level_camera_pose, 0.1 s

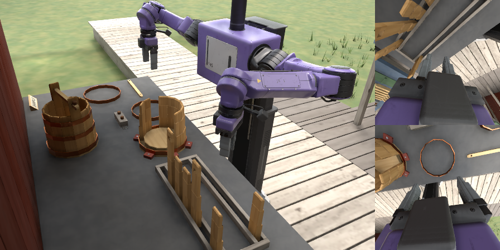R -162 542 1415, 0 100 0, -43 0 90, 94. L 126 573 799, 0 100 1, 46 0 89, 30. Base. Camera 1595, 1 52 85, 100 -1 0
R459636604500600500457500590094 L532643450500600501546500589030 B500500500

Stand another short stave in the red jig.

L539643435501600500567500574030
